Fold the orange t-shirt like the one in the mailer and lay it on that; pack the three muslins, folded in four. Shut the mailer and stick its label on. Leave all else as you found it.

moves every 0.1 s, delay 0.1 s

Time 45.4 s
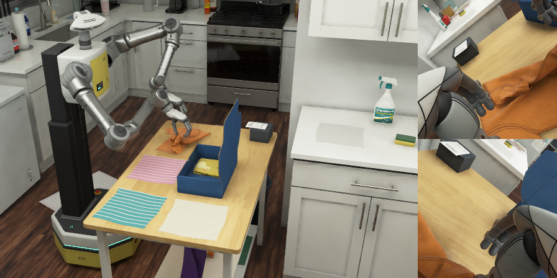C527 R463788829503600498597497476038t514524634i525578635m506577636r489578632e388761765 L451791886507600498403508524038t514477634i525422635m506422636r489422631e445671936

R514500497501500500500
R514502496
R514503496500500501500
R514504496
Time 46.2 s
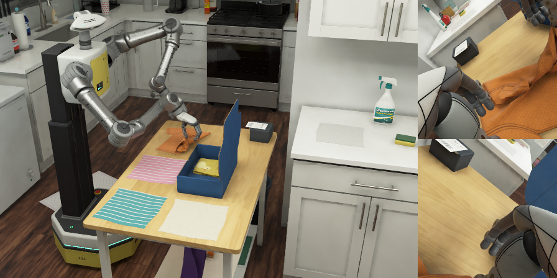C527 R476792825501600500597499476038t514524634i525578635m506577636r489578632e391758767 L451791887507600498403508524038t514477634i525422635m506422636r489422631e445671936

R513507497
R512507497500500500500
R512507497
R511508497
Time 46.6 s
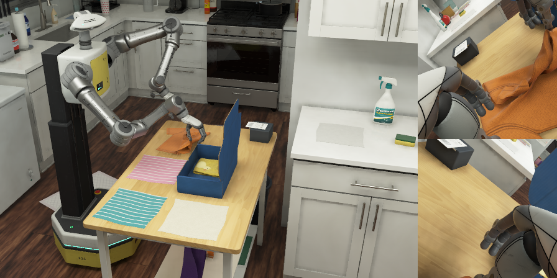C527 R482796824500600500597500476038t514524634i525578635m506577636r489578632e393758769 L451791887507600498403508524038t514477634i525422635m506422636r489422631e445671936

R511508497
R511508498e505498505
R510509498e505498505
R509509498e504500505
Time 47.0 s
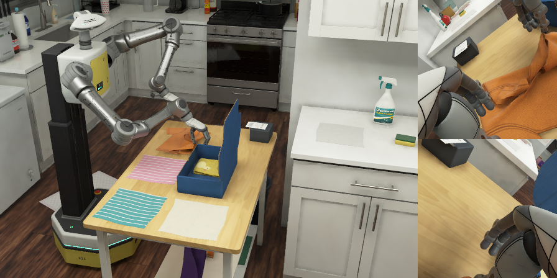C527 R487801823500600499597500476038t514524634i525578635m506577636r489578632e395758771 L451791887507600498403508524038t514477634i525422635m506422636r489422631e445671936

R506507498
R504504499
R502502499
hold
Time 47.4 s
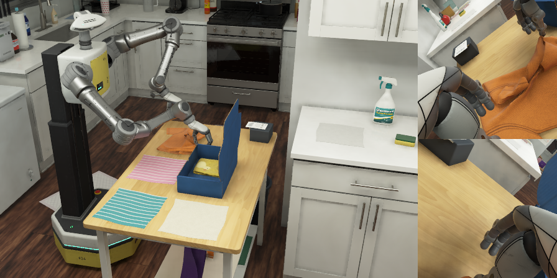C527 R489803822500600499597500476038t514524634i525578635m506577636r489578632e395758772 L451791887507600498403508524038t514477634i525422635m506422636r489422631e445671936

hold
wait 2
R501500500
R504501499
R507501499
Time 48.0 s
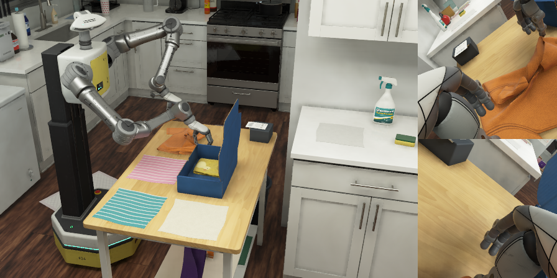C527 R490803822500600500597500476038t514524634i525578635m506577636r489578632e396758772 L451791887507600498403508524038t514477634i525422635m506422636r489422631e445671936

R509502498
R511502498
R512502498500500500500
R512502498
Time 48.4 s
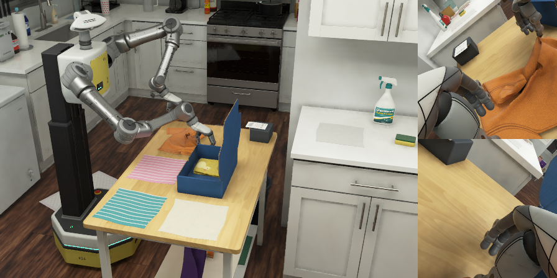C527 R494804821500600500597500476038t514524634i525578635m506577636r489578632e398757775 L451791887507600498403508524038t514477634i525422635m506422636r489422631e445671936

R511503497
R510503497
R510502498
R508501499
